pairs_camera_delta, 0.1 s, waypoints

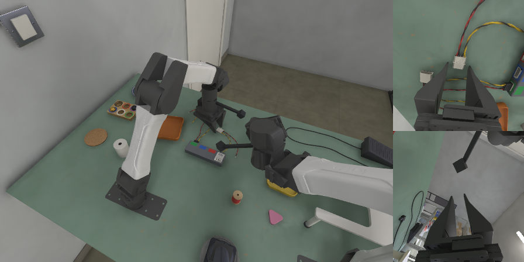R 188 -28 648, 32 -59 74, -50 -77 -40, 22. L 89 -13 824, 5 66 75, -64 60 -49, 40. Camera 1440, 0 -64 -77

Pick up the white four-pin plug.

R: position x=+1 y=+1 z=+0 rotation rx=-0.1 ry=-0.1 rz=+0.0 | L: position x=+0 y=-1 z=+0 rotation rx=-0.1 ry=-0.2 rz=-0.3
